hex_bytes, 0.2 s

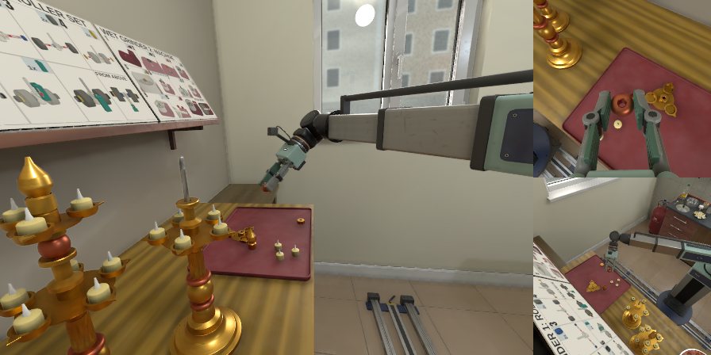R -9 191 666, -67 67 -31, -42 0 91, 29. Camera 403, -1 25 97, 100 6 0

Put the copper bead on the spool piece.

A036B0842800800800CC4
